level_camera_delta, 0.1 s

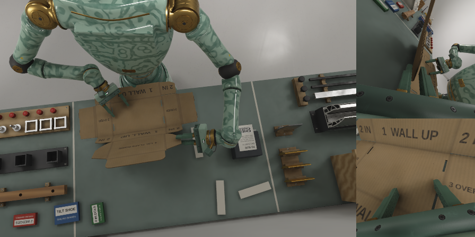R -288 1142 339, 47 67 -57, -77 0 -64, 75. L 2 1022 169, -95 30 -1, -19 -58 79, 16. Base. Camera 1160, 0 97 25, 100 0 0

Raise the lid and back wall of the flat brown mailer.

R499507500502500501500 L500501498501499499500 B500500500
